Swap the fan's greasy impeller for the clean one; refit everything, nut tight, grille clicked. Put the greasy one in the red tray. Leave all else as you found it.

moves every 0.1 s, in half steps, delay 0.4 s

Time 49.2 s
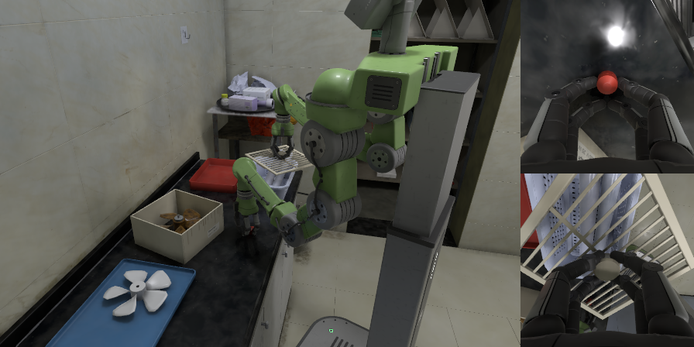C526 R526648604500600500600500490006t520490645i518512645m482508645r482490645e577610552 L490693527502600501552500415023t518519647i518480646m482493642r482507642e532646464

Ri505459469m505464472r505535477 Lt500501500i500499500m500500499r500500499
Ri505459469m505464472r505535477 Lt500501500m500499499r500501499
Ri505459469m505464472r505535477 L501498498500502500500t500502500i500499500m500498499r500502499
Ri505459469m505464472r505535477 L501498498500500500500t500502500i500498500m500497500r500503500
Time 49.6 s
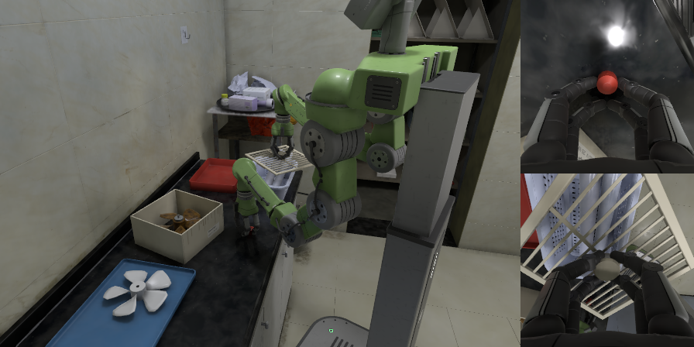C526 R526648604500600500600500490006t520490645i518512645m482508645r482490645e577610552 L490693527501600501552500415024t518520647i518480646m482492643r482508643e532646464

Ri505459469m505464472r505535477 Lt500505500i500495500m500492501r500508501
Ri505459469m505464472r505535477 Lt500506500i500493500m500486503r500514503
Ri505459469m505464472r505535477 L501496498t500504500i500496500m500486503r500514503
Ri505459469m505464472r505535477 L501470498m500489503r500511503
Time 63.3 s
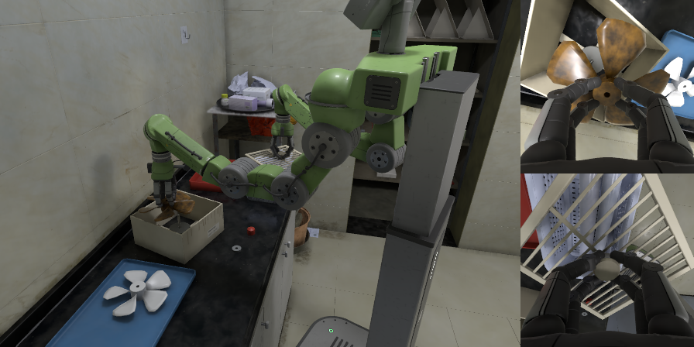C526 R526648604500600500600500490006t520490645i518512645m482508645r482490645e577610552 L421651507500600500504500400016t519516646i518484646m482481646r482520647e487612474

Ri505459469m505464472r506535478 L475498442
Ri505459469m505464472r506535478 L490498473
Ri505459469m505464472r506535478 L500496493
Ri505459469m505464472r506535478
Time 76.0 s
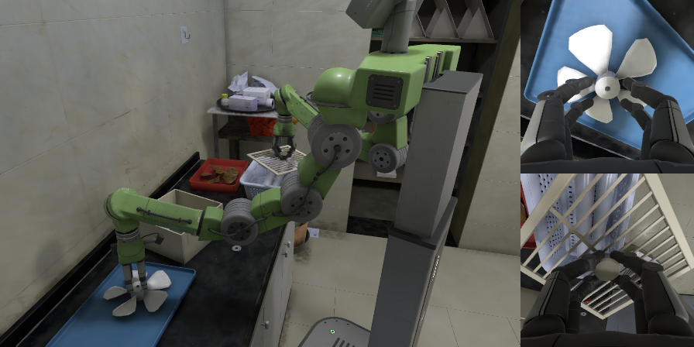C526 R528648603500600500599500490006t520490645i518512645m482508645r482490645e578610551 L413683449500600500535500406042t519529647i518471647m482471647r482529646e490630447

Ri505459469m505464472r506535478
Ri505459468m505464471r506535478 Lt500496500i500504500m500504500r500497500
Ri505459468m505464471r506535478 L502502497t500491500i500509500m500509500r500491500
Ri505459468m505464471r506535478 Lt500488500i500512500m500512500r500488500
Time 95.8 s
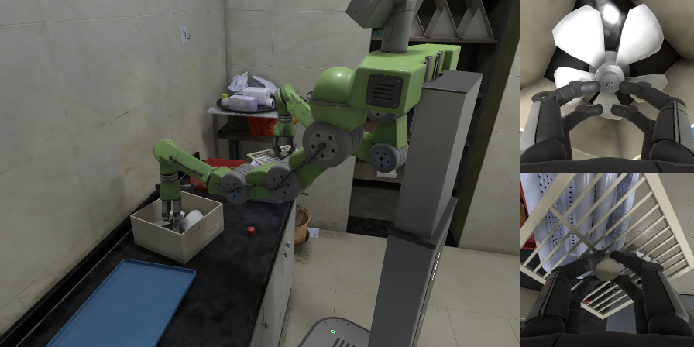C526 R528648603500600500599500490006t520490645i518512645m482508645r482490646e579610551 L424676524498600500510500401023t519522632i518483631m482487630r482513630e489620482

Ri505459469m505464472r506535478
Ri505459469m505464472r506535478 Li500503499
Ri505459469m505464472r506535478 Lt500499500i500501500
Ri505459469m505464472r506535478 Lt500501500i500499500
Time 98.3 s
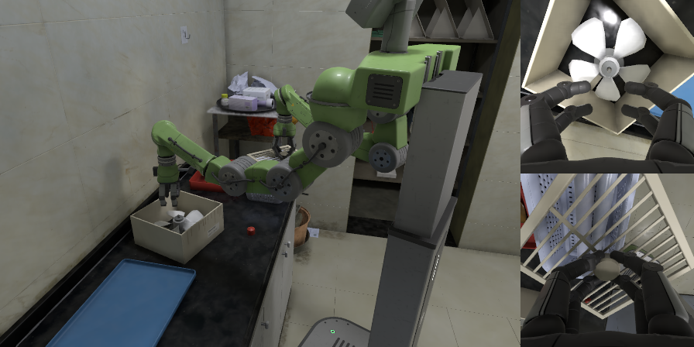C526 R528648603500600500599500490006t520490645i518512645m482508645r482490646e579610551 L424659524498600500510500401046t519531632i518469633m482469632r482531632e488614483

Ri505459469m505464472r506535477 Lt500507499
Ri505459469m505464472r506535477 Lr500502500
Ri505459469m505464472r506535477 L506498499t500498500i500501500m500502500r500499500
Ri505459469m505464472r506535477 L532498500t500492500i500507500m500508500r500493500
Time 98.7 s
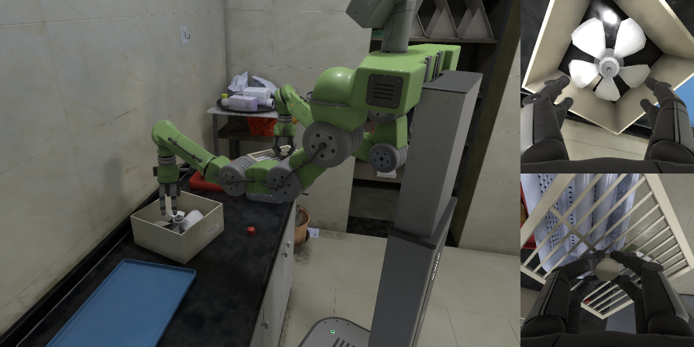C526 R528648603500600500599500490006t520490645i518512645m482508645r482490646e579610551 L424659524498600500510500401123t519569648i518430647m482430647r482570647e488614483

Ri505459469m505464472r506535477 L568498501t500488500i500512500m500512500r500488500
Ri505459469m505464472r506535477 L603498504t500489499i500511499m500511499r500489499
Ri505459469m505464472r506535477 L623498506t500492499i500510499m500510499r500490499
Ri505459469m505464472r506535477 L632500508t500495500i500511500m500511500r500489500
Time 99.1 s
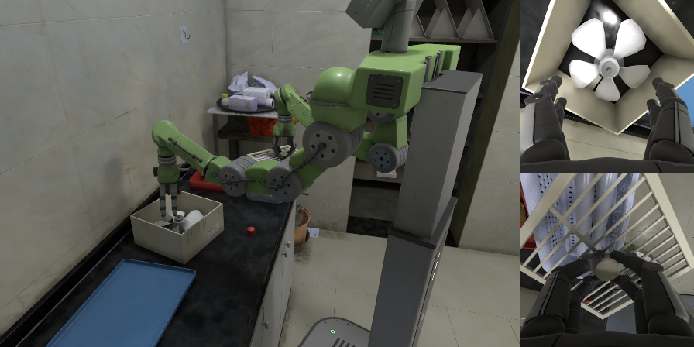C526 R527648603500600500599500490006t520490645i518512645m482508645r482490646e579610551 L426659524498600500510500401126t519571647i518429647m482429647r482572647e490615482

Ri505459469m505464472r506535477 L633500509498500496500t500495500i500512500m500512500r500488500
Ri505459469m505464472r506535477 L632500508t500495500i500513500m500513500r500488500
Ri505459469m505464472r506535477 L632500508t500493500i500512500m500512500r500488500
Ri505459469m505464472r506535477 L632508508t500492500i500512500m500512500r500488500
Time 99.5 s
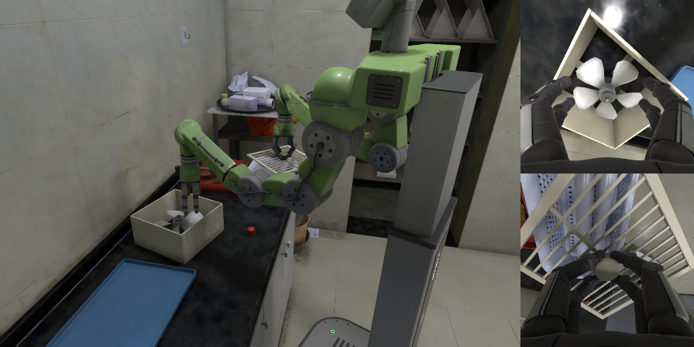C526 R528648603500600500599500490006t520490645i518512645m482508645r482490646e578610551 L449659526497600501510501401099t519558647i518443646m482443646r482557647e506624479

Ri505459469m505464472r506535477 L627516507t500492500i500512500m500512500r500488500
Ri505459469m505464472r506535477 L595552504t500491500i500512500m500512500r500488500
Ri505459469m505464472r506535477 L553590501500498497500t500491500i500512500m500512500r500488500
Ri505459469m505464472r506535477 L522600501t500491500i500505500m500505500r500495500
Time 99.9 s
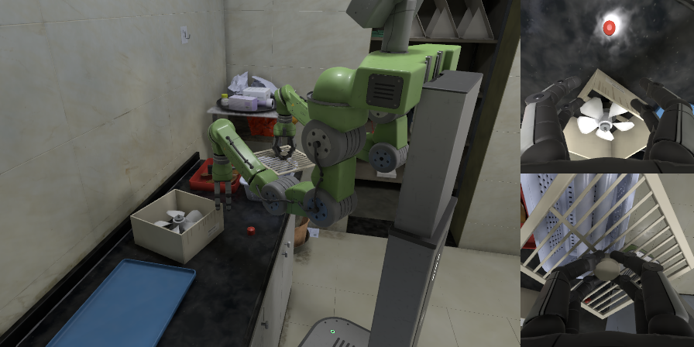C526 R528648603500600500599500490006t520490645i518512645m482508645r482490646e578610551 L476660528498600500510500401077t519551647i518457647m482458647r482543647e523626473

Ri505459469m505464472r506535477 L506580499t500489500i500505500m500505500r500495500
Ri505459469m505464472r506535477 L501548498501500498500t500488500r500497500
Ri505459469m505464472r506535477 Lt500497500i500506499m500506499r500494499
Ri505459469m505464472r506535477 Lt500487496i500523493m500523493r500477493
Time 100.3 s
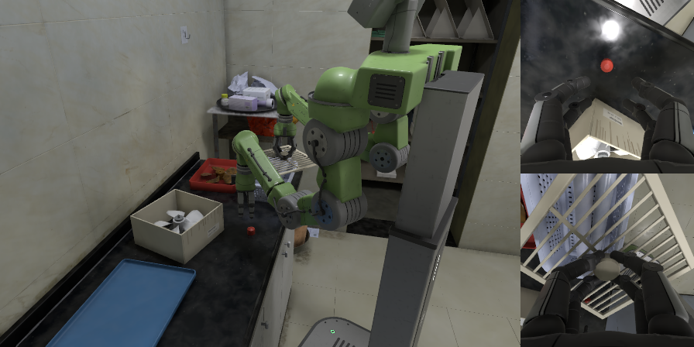C526 R528648603500600500599500490006t520490645i518512645m482508645r482490646e578610551 L489674529499600499511499401053t519540647i518470647m482470647r482530647e530638468

Ri505459469m505464472r506535477 Lt500496500i500501500m500501500r500499500
Ri505459469m505464472r506535477 L501500498t500489498i500510497m500510497r500489497
Ri505459469m505464472r506535477 L501516498t500502502i500488503m500488503r500511503
Ri505459469m505464472r506535477 L501534498
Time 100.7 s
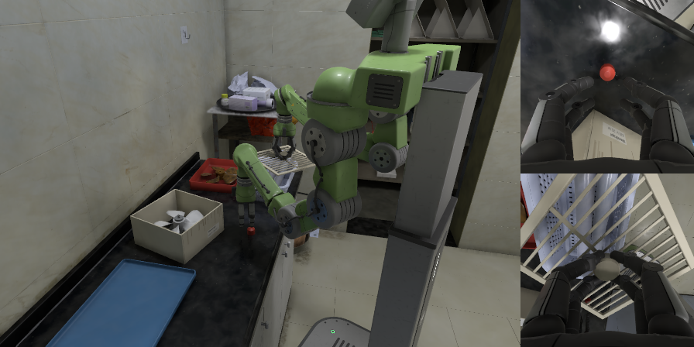C526 R528648603500600500599500490006t520490645i518512645m482508645r482490646e578610551 L489681529500600500511500401036t519530646i518478645m482478645r482523645e530641468

Ri505459469m505464472r506535477 L501542498
Ri505459469m505464472r506535477 L501538498i500496501
Ri505459469m505464472r506535477 L501532498
Ri505459469m505464472r506535477 L502530497
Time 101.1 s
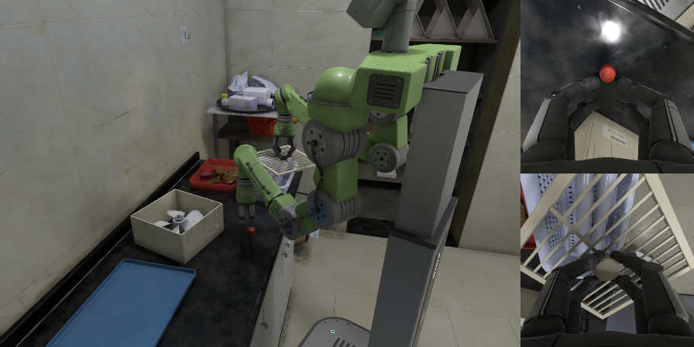C526 R528648603500600500599500490006t520490645i518512645m482508645r482490646e578610551 L489684529500600500511500401031t519525646i518477646m482477646r482522646e531643467

Ri505459469m505464472r506535477 L501518498
Ri505459469m505464472r506535477 L501506498
Ri505459469m505464472r506535477
Ri505459469m505464472r506535477
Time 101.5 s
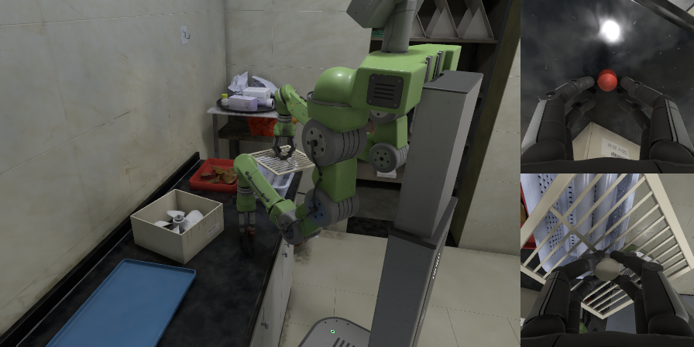C526 R528648603500600500599500490006t520490645i518512645m482508645r482490646e578610551 L489692529500600500511500401037t519526647i518473647m482473646r482526646e531646466

Ri505459469m505464472r506535477 Lt500498500i500501500m500501500r500499500
Ri505459469m505464472r506535477 Lt500495500i500505500m500504500r500495500
Ri505459469m505464472r506535477 L500500497t500495500
Ri505459469m505464472r506535477 Lt500495500i500505500m500504500r500495500
Ri505459469m505464472r506535477 L501498498501502498500t500495500i500505500m500504500r500495500
Ri505459469m505464472r506535477 L500498500i500505500m500504500r500496500
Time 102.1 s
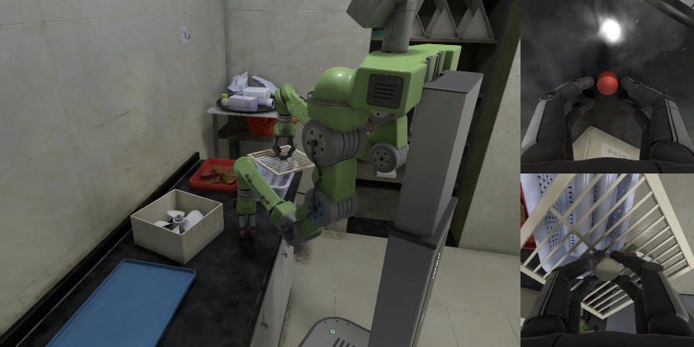C526 R528648603500600500599500490006t520490645i518512645m482508645r482490646e578610551 L490693529500600500511500401034t519525647i518474647m482474646r482525646e531646466

Ri505459469m505464472r506535477 L501498498500500500500t499500500i500500499m500504500
Ri505459469m505464472r506535477 L501496498t500494498i500507497m500505498r500495498
Ri505459469m505464472r506535477 L501490498t500481492i500526489m500523490r500476490
Ri505459469m505464472r506535477 L501476498t500470485i500540479m500536480r500464479
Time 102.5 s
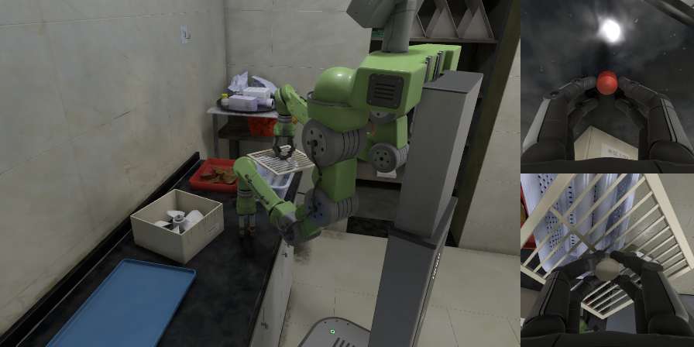C526 R528648603500600500599500490006t520490645i518512645m482508645r482490646e578610551 L489693529501600500510500401026t519520647i518478647m482479646r482519646e531646466

Ri505459469m505464472r506535477 L501458498t500474487i500537481m500528485r500472484
Ri505459469m505464472r506535477 L501440498t500477490i500533485m500516493r500484492
Ri505459469m505464472r506535477 L501428498t500481492i500527489m500510496r500490495
Ri505459469m505464472r506535477 L501424498t500484494i500523492m500506498r500494498
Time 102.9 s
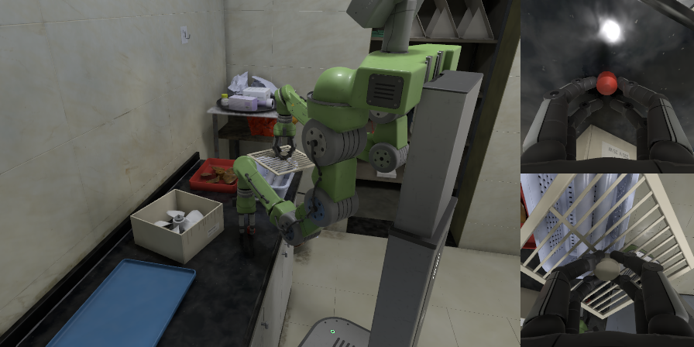C526 R528648603500600500599500490006t520490645i518512645m482508645r482490646e578610551 L489691529500600500511500401022t518518646i518480646m482494641r482504641e531646466

Ri505459469m505464472r506535477 L500422500t500487496i500519494m500503499r500497499
Ri505459469m505464472r506535477 L496424499500500500500t500489497i500517495m500501500r500499500
Ri505459469m505464472r506535477 L488426496500498500500t500491497i500514496m500498501r500502501
Ri505459469m505464472r506535477 L463438491500480500500t500493498i500511497m500495502r500504502
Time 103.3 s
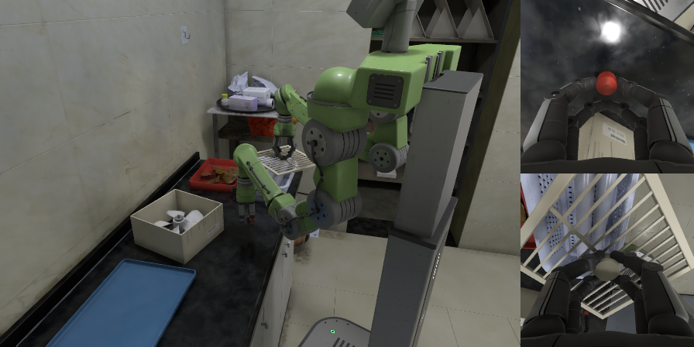C526 R528648603500600500599500490006t520490645i518512645m482508645r482490646e578610551 L490677529500600500511500401022t518517646i518479646m482494642r482505641e530640468

Ri505459469m505464472r506535477 L432454486500458500500t500494498i500509498m500494502r500506502
Ri505459469m505464472r506535477 L403476485500442500500t500495498i500507498m500493502r500506502
Ri505459469m505464472r506535477 L385490482500434500500t500496499i499506499m500494502r500506502
Ri505459469m505464472r506535477 L376498478500432500500
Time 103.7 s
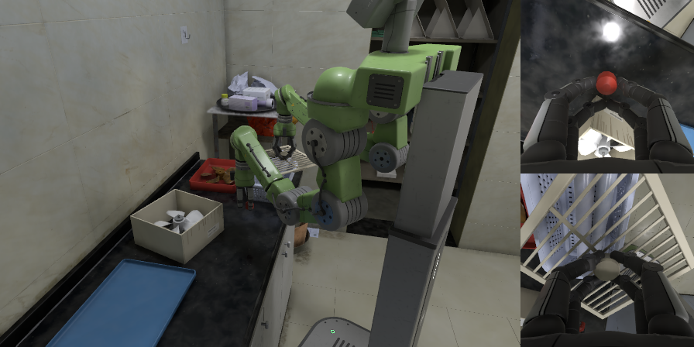C526 R528648603500600500599500490006t520490645i518512645m482508645r482490646e578610551 L486662528500600500516500401023t518518647i518479647m482491643r482507643e528628470

Ri505459469m505464472r506535477 L376498478499430502500r500502501
Ri505459469m505464472r506535477 L375498480500430503500i499507498
Ri505459469m505464472r506535477 L375498480500430503500i499506498r500501500
Ri505459469m505464472r506535477 L380504479500430503500t500497498i499505498m500499500
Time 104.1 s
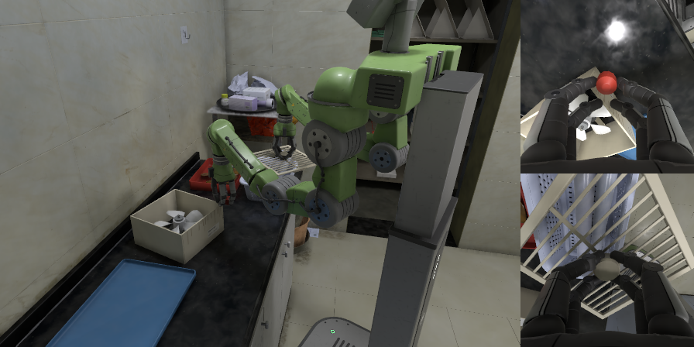C526 R528648603500600500599500490006t520490645i518512645m482508645r482490646e578610551 L464659525501600500557499418024t518519647i518478647m482484645r482514645e515624475

Ri505459469m505464472r506535477 L392514480500428503500i499505498m500498500r500502500
Ri505459469m505464472r506535477 L430530488502440504500i499506498m500499500r500501500
Ri505459469m505464472r506535477 L470542494502458504500t500493498i499510497m500504499r500496499
Ri505459469m505464472r506535477 L497536498500476503500t500489496i499516494m500511496r500489496
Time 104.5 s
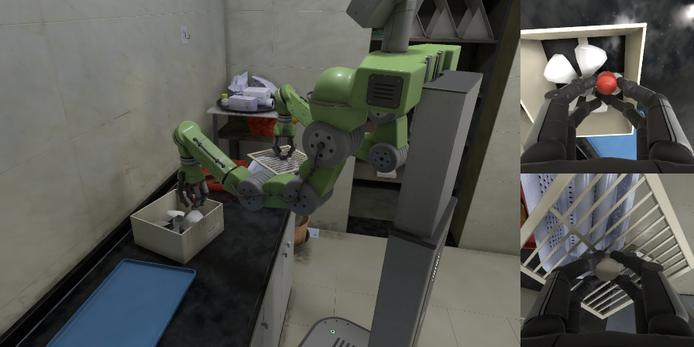C526 R528648603500600500599500490006t520490645i518512645m482508645r482490646e579610551 L438660521502600499590498456024t518519647i518478647m482484646r482515646e496623479

Ri505459469m505464472r506535477 Lt500483494i499525491m500519493r500481492e511484495
Ri505459469m505464472r506535477 Lt500482493i499526490m500517493r500483492e510476497
Ri505459469m505464472r506535477 Lt500485494i499522492m500507497r500493497e508476496
Ri505459469m505464472r506535477 Lt500488496i499517494m500501500r500499500e506474495
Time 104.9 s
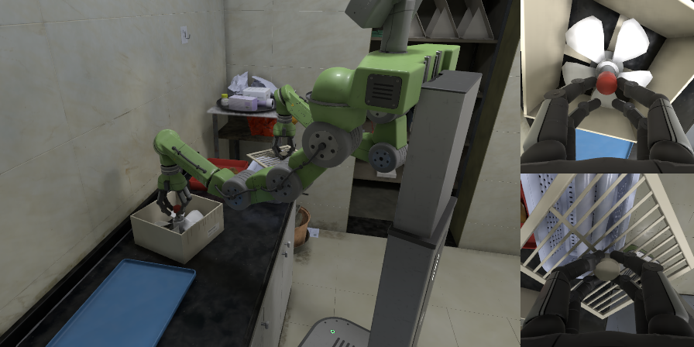C526 R527648603500600500599500490006t520490645i518512645m482508645r482490646e579610551 L428667519501600500599499487023t518518647i518479647m482486645r482512645e491624479

Ri505459469m505464472r506535477 Lt500491497i499513496m500497501r500503501e506474495
Ri505459469m505464472r506535477 Lt500492498i499512497m500496502r500504502
Ri505459469m505464472r506535477 Li499512496m500497501r500503501
Ri505459469m505464472r506535477 L504498498502500501500t500493498i499509497m500496501r500504501
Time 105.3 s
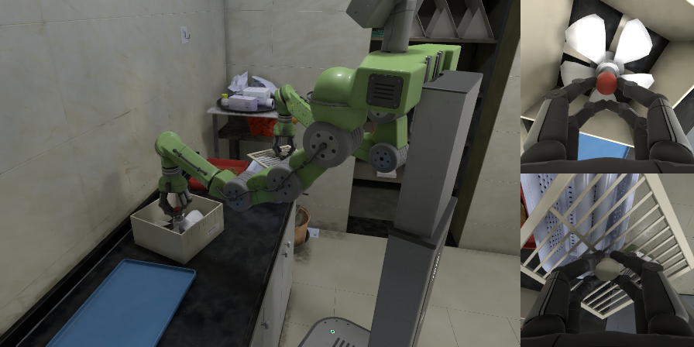C526 R528648603500600500599500490006t520490645i518512645m482508645r482490646e578610551 L428668519501600500599499488022t518518646i518479647m482493642r482505642e491625480

Ri505459469m505464472r506535477 L505502496503500502500t500495498i499508497m500495501r500505501
Ri505459469m505464472r506535477 L505504496i499506499m500495502r500505502
Ri505459469m505464472r506535477 L502504497t500496499i498506499m500495502r500504502
Ri505459469m505464472r506535477 L501504498t500494498i498508497m500499500r500500501
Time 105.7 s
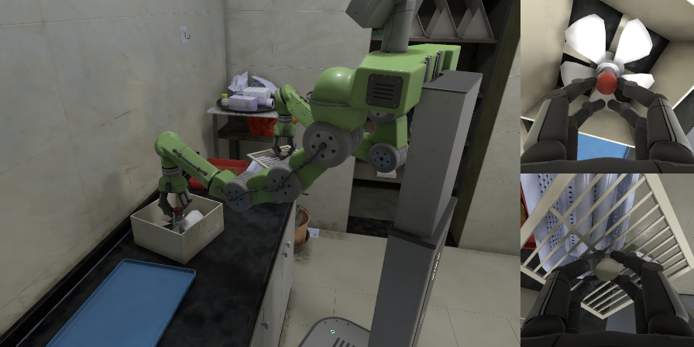C526 R528648603500600500599500490006t520490645i518512645m482508645r482490646e579610551 L428668520500600500599500487023t518518647i518479647m482489644r482509644e491625479

Ri505459469m505464472r506535477 L501504498t500493498i498512496m500503499r500497499
Ri505459469m505464472r506535477 L503506500t500494498i498510497m500503499r500497499
Ri505459469m505464472r506535477 L503508500i498509498m500501500r500499499
Ri505459469m505464472r506535477 L504510498i498508498r500501500
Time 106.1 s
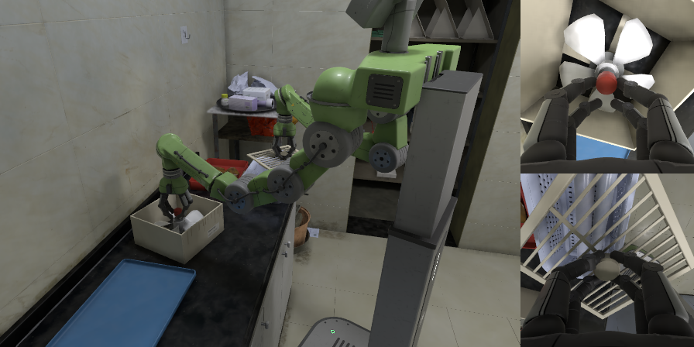C526 R528648603500600500599500490006t520490645i518512645m482508645r482490646e578610551 L429669519500600501599501487024t518519647i518478647m482484646r482514645e492626479

Ri505459469m505464472r506535477 L502506497t500495498i498508498m500498500
Ri505459469m505464472r506535477 Li498507498r500502501
Ri505459469m505464472r506535477 Lt500496499i498507498
Ri505459469m505464472r506535477 Lt500494498i498510497m500501500r500499500
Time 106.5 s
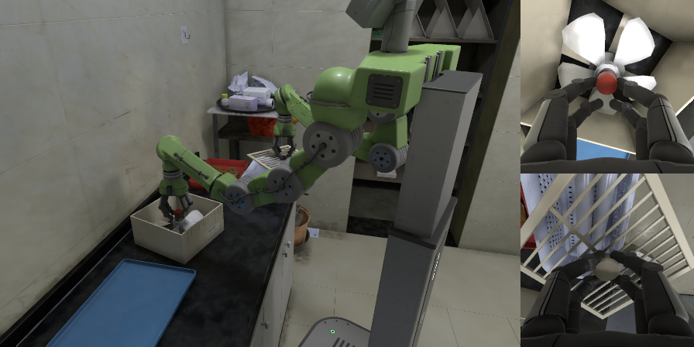C526 R528648603500600500599500490006t520490645i518512645m482508645r482490646e578610551 L429671519500600501599501487024t518518647i518479647m482487645r482512644e492627479

Ri505459469m505464472r506535477 Lt500492498i498514496m500505499r500495498
Ri505459469m505464472r506535477 L501500498500512500500t500492497i498514496
Ri505459469m505464472r506535477 L498500499500532500500i498513496
Ri505459469m505464472r506535477 L494500501500562500500t500494498i498511497m500499500r500501500
Ri505459469m505464472r506535477 L489500505500594500500t500495499i498509498m500496501r500504502
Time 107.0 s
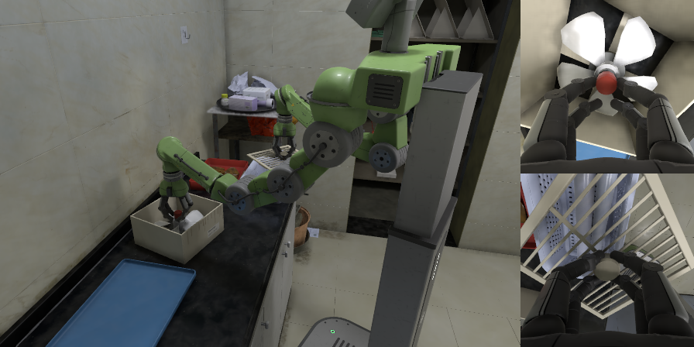C526 R528648603500600500599500490006t520490645i518512645m482508645r482490646e579610551 L429671519499600501599501487023t518518647i518479647m482486645r482512645e492627478

Ri505459469m505464472r506535477 L488500506500614500500t500496499i498507498m500495501r500505502
Ri505459469m505464472r506535477 L490500510500622500500t500497499i498506498m500495501r500505501
Ri505459469m505464472r506535477 L492500514500624500500i498506498r500504501
Ri505459469m505464472r506535477 L496500517500624500500i498507498m500498501r500502500
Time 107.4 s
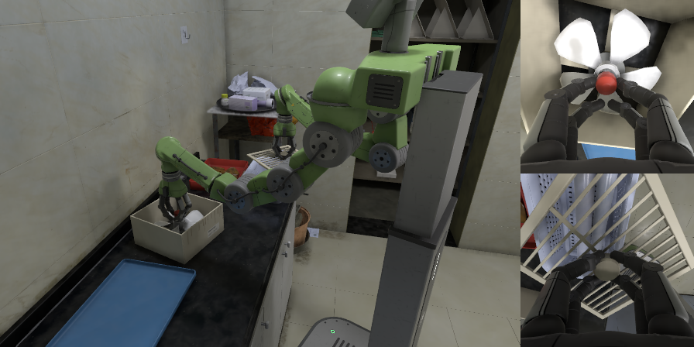C526 R528648603500600500599500490006t520490645i518512645m482508645r482490646e578610551 L427671520500600501586501449023t518518647i518479647m482488644r482510644e491625479

Ri505459469m505464472r506535477 L500500517500622500500t500493498i498512497m500504499r500496499
Ri505459469m505464472r506535477 L504500515500622500500t500489496i498516495m500509497r500490496
Ri505459469m505464472r506535477 L507498515500622500500t500487495i498520493m500513495r500487495
Ri505459469m505464472r506535477 L512498514500622500500t500488496i498518494m500508497r500492497
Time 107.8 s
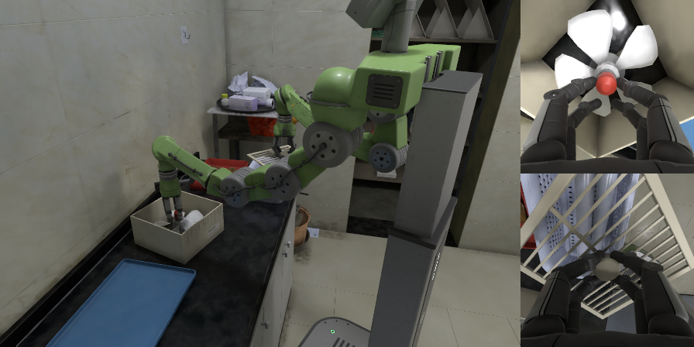C526 R528648603500600500599500490006t520490645i518512645m482508645r482490646e578610551 L425671523501600501516501401024t518519647i518478647m482484645r482515645e489620481

Ri505459469m505464472r506535477 L514498512500622500500t500490497i498515495m500502500r500499500
Ri505459469m505464472r506535477 L517498510500622500500t500492497i498512496m500497501r500503501
Ri505459469m505464472r506535477 L519498504500622500500t500494498i498509497m500495502r500505502
Ri505459469m505464472r506535477 L520500502500622500500t500495498i498508498m500494502r500506502
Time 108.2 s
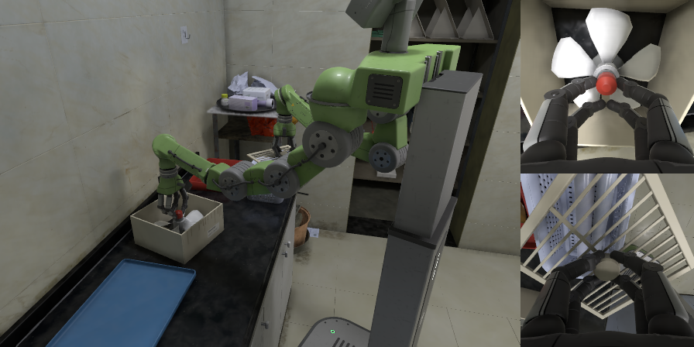C526 R528648603500600500599500490006t520490645i518512645m482508645r482490646e579610551 L425671526502600499435501424022t518518647i518479646m482492642r482505642e488617484

Ri505459469m505464472r506535477 L521500498500622500500i498506498m500494502r500506502
Ri505459469m505464472r506535477 L519498494501622498500i498507498
Ri505459469m505464472r506535477 L517500490501622498500t500492497i498510497m500502499r500499499
Ri505459469m505464472r506535477 L516500487500622500500t500488496i498515495m500508497r500493497
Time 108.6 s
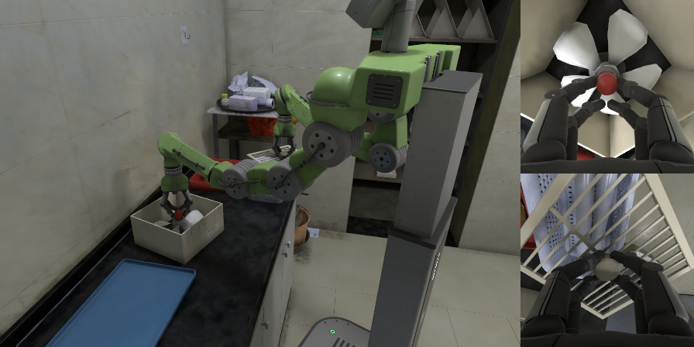C526 R528648603500600500599500490006t520490645i518512645m482508645r482490646e579610551 L429671528501600498400501501023t518519647i518479647m482488644r482510644e491617484

Ri505459469m505464472r506535477 L513498485500622500500t500486495i498519494m500511496r500489496
Ri505459469m505464472r506535477 L510498483500622500500t500485495i498520493m500510496r500489496
Ri505459469m505464472r506535477 L507498480500622500500t500486495i498519493m500505498r500494498
Ri505459469m505464472r506535477 L502498480500622500500t500489496i498516495m500501500r500499500
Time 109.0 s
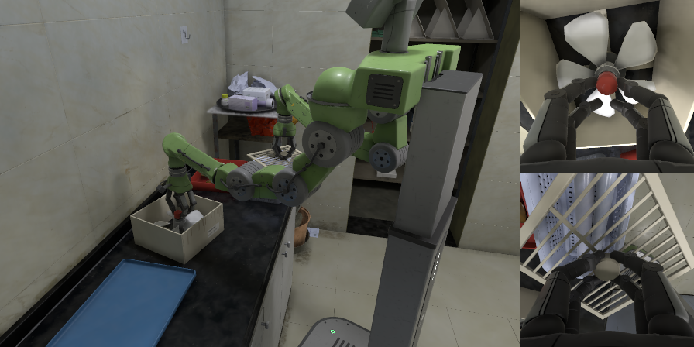C526 R528648603500600500599500490006t520490645i518512645m482508645r482490646e578610551 L432671527499600498437501578023t519519647i518479646m482488644r482511644e495618482

Ri505459469m505464472r506535477 L499500480500622500500t500492497i498512496m500497501r500503501
Ri505459469m505464472r506536477 L496498482500622500500t500493498i498510497m500495502r500505502
Ri505459469m505464472r506536477 L495498487498592499500t500495498i498508498m500494502r500507502
Ri505459469m505464471r506536476 L497500493498544499500t500496499i498507498m500494502r500506502
